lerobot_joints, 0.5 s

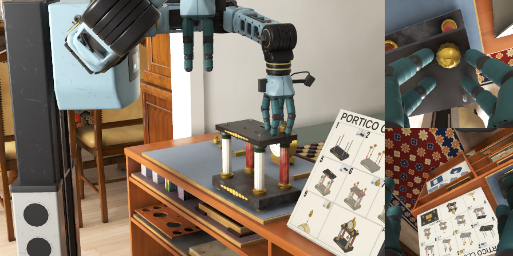R joints 129 73 -85 136 130 -109 -19, 268 -232 424, 0 0 -100, 0 100 0, 112, tips 19 -66 131, 19 66 131, -19 66 131, -19 -66 131. L joints 92 28 -97 98 -90 84 -9, 458 67 208, 0 0 -100, 20 -98 0, 32, tips 18 24 131, 19 -24 131, -19 -24 131, -19 24 131. Torso joints 751. Base. Camera 276 -1463 603, -2 97 -25, 100 1 -2
{"right_j1.pos": 129.2, "right_j2.pos": 72.9, "right_j3.pos": -85.5, "right_j4.pos": 136.3, "right_j5.pos": 129.9, "right_j6.pos": -109.0, "right_j7.pos": -19.2, "right_grip.pos": 100, "right_thumb_x.pos": 18.6, "right_thumb_y.pos": -65.9, "right_thumb_z.pos": 131.1, "right_index_x.pos": 18.6, "right_index_y.pos": 65.7, "right_index_z.pos": 131.2, "right_middle_x.pos": -18.6, "right_middle_y.pos": 65.7, "right_middle_z.pos": 131.2, "right_ring_x.pos": -18.6, "right_ring_y.pos": -65.7, "right_ring_z.pos": 131.2, "left_j1.pos": 91.6, "left_j2.pos": 28.4, "left_j3.pos": -97.0, "left_j4.pos": 98.3, "left_j5.pos": -89.6, "left_j6.pos": 83.7, "left_j7.pos": -8.6, "left_grip.pos": 29, "left_thumb_x.pos": 18.4, "left_thumb_y.pos": 24.5, "left_thumb_z.pos": 131.2, "left_index_x.pos": 18.6, "left_index_y.pos": -24.2, "left_index_z.pos": 131.3, "left_middle_x.pos": -18.6, "left_middle_y.pos": -23.7, "left_middle_z.pos": 131.1, "left_ring_x.pos": -18.6, "left_ring_y.pos": 23.9, "left_ring_z.pos": 131.1, "t1.pos": 751.2, "forward.pos": 0.0, "left.pos": 0.0, "turn_left.pos": 0.0}

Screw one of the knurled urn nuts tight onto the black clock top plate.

{"right_j1.pos": 129.2, "right_j2.pos": 72.9, "right_j3.pos": -85.5, "right_j4.pos": 136.3, "right_j5.pos": 129.9, "right_j6.pos": -109.0, "right_j7.pos": -19.2, "right_grip.pos": 100, "right_thumb_x.pos": 18.6, "right_thumb_y.pos": -65.8, "right_thumb_z.pos": 131.2, "right_index_x.pos": 18.6, "right_index_y.pos": 65.7, "right_index_z.pos": 131.2, "right_middle_x.pos": -18.6, "right_middle_y.pos": 65.7, "right_middle_z.pos": 131.2, "right_ring_x.pos": -18.6, "right_ring_y.pos": -65.7, "right_ring_z.pos": 131.2, "left_j1.pos": 92.1, "left_j2.pos": 24.7, "left_j3.pos": -97.5, "left_j4.pos": 92.9, "left_j5.pos": -88.4, "left_j6.pos": 82.8, "left_j7.pos": 57.6, "left_grip.pos": 29, "left_thumb_x.pos": 18.4, "left_thumb_y.pos": 24.3, "left_thumb_z.pos": 131.2, "left_index_x.pos": 18.6, "left_index_y.pos": -24.5, "left_index_z.pos": 131.3, "left_middle_x.pos": -18.6, "left_middle_y.pos": -23.4, "left_middle_z.pos": 131.2, "left_ring_x.pos": -18.6, "left_ring_y.pos": 24.0, "left_ring_z.pos": 131.1, "t1.pos": 751.2, "forward.pos": -0.1, "left.pos": -0.1, "turn_left.pos": 0.0}
